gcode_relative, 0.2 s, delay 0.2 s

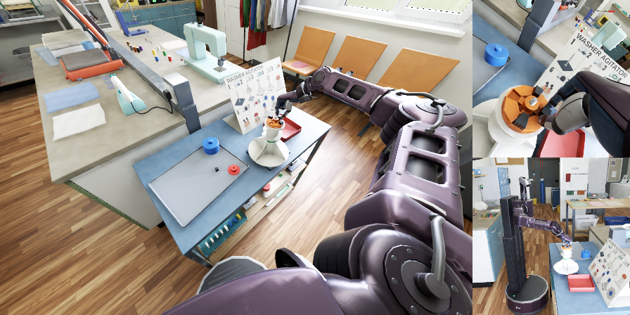R 556 -395 1022, -1 12 -99, 94 34 3, 3, tips 14 27 104, 13 49 106, 6 38 54, -9 36 48, -18 34 44. Base. Head -22 51. Camera 121 -31 1421, 58 -23 -78, -37 -93 0

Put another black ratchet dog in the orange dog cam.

G91 G1 X0.0 Y0.0 Z0.0 A0.0 B0.0 C0.0 S5.5
M100 (thumb) -0.1 -6.1 1.0
M100 (index) 0.0 7.2 1.2
